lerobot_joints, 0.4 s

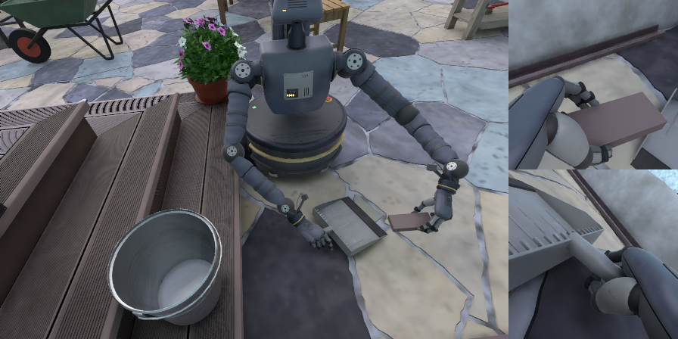R joints 50 17 -90 59 13 -5 48, 611 21 12, 27 24 -93, 64 68 36, 0, tips 30 70 95, 21 94 126, 6 42 74, -10 36 69, -23 34 61. L joints 34 45 -24 63 90 -55 -14, 625 368 159, -1 -53 -85, -99 10 -6, 54, tips 15 -12 124, 23 -81 125, 6 -80 125, -10 -43 56, -22 -41 51. Torso joints 20. Camera 1134 -191 1044, -69 -3 -72, 5 99 -9
{"right_j1.pos": 49.9, "right_j2.pos": 16.7, "right_j3.pos": -89.8, "right_j4.pos": 58.9, "right_j5.pos": 12.6, "right_j6.pos": -5.3, "right_j7.pos": 47.9, "right_grip.pos": 0, "right_thumb_x.pos": 29.9, "right_thumb_y.pos": 70.3, "right_thumb_z.pos": 95.1, "right_index_x.pos": 21.0, "right_index_y.pos": 94.1, "right_index_z.pos": 125.6, "right_middle_x.pos": 5.9, "right_middle_y.pos": 41.6, "right_middle_z.pos": 73.8, "right_ring_x.pos": -9.7, "right_ring_y.pos": 35.9, "right_ring_z.pos": 68.5, "right_little_x.pos": -22.7, "right_little_y.pos": 34.1, "right_little_z.pos": 60.9, "left_j1.pos": 33.8, "left_j2.pos": 45.5, "left_j3.pos": -23.7, "left_j4.pos": 62.5, "left_j5.pos": 90.0, "left_j6.pos": -55.1, "left_j7.pos": -14.1, "left_grip.pos": 56, "left_thumb_x.pos": 14.9, "left_thumb_y.pos": -11.8, "left_thumb_z.pos": 124.4, "left_index_x.pos": 23.5, "left_index_y.pos": -81.2, "left_index_z.pos": 125.4, "left_middle_x.pos": 6.3, "left_middle_y.pos": -80.2, "left_middle_z.pos": 125.1, "left_ring_x.pos": -9.8, "left_ring_y.pos": -42.7, "left_ring_z.pos": 56.1, "left_little_x.pos": -21.7, "left_little_y.pos": -41.3, "left_little_z.pos": 50.9, "t1.pos": 19.7}

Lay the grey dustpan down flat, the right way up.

{"right_j1.pos": 55.7, "right_j2.pos": 17.5, "right_j3.pos": -97.4, "right_j4.pos": 62.0, "right_j5.pos": 19.0, "right_j6.pos": -7.9, "right_j7.pos": 50.5, "right_grip.pos": 69, "right_thumb_x.pos": 15.9, "right_thumb_y.pos": 8.3, "right_thumb_z.pos": 124.3, "right_index_x.pos": 21.0, "right_index_y.pos": 95.2, "right_index_z.pos": 125.6, "right_middle_x.pos": 4.0, "right_middle_y.pos": 85.8, "right_middle_z.pos": 125.0, "right_ring_x.pos": -11.9, "right_ring_y.pos": 85.5, "right_ring_z.pos": 121.3, "right_little_x.pos": -26.2, "right_little_y.pos": 90.7, "right_little_z.pos": 108.6, "left_j1.pos": 33.8, "left_j2.pos": 45.5, "left_j3.pos": -23.7, "left_j4.pos": 62.5, "left_j5.pos": 90.1, "left_j6.pos": -55.1, "left_j7.pos": -14.0, "left_grip.pos": 41, "left_thumb_x.pos": 19.0, "left_thumb_y.pos": -47.9, "left_thumb_z.pos": 115.4, "left_index_x.pos": 22.7, "left_index_y.pos": -62.0, "left_index_z.pos": 122.3, "left_middle_x.pos": 6.0, "left_middle_y.pos": -62.4, "left_middle_z.pos": 119.4, "left_ring_x.pos": -9.9, "left_ring_y.pos": -43.0, "left_ring_z.pos": 56.0, "left_little_x.pos": -21.3, "left_little_y.pos": -41.3, "left_little_z.pos": 50.9, "t1.pos": 19.8}
